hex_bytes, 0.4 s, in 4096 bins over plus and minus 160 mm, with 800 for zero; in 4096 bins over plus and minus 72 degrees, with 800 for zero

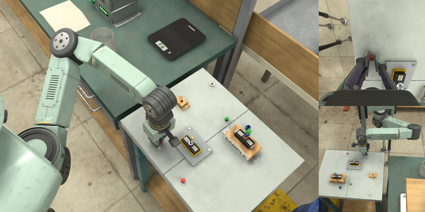R 6 863 394, 0 100 0, 79 0 62, 14. Base. Camera 884, 1 85 53, 100 -1 0

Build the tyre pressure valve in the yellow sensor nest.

6B496B525800800800FFC800800800
